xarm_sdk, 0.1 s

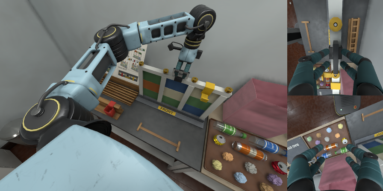R 434 -277 361, 1 0 -100, 14 99 0, 55, tips 19 -36 131, 19 35 131, -19 36 131, -19 -36 131. L 545 156 334, 0 0 -100, 98 20 0, 27, tips 19 22 131, 19 -21 131, -19 -21 131, -19 21 131. Base. Head 39 52. Camera 113 47 663, 48 39 -79, 63 -78 0
right.set_servo_cartesian([434.5, -276.9, 360.5, 179.8, 0.3, 171.8])
right.set_gripper_position(421)
right.move_thumb(18.9, -36.2, 131.0)
right.move_index(18.6, 35.3, 131.4)
right.move_middle(-18.6, 35.8, 131.0)
right.move_ring(-18.6, -35.9, 131.2)
left.set_servo_cartesian([544.8, 155.5, 334.0, 179.9, 0.2, 101.3])
left.set_gripper_position(204)
left.move_thumb(18.6, 22.0, 130.7)
left.move_index(18.6, -21.1, 130.9)
left.move_middle(-18.6, -21.1, 130.6)
left.move_ring(-18.6, 21.2, 130.7)
base.move(0.0, 0.0, 0.0)
head.move(39.1, 51.7)

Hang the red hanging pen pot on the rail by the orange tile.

right.set_servo_cartesian([434.6, -276.9, 360.4, 179.9, 0.3, 171.8])
right.set_gripper_position(423)
right.move_thumb(18.9, -36.4, 131.0)
right.move_index(18.6, 35.6, 131.4)
right.move_middle(-18.6, 36.1, 131.0)
right.move_ring(-18.6, -36.2, 131.2)
left.set_servo_cartesian([544.4, 156.2, 340.9, 179.9, 0.2, 101.3])
left.set_gripper_position(207)
left.move_thumb(18.6, 21.4, 131.2)
left.move_index(18.6, -21.9, 130.6)
left.move_middle(-18.6, -22.5, 130.7)
left.move_ring(-18.6, 21.7, 130.6)
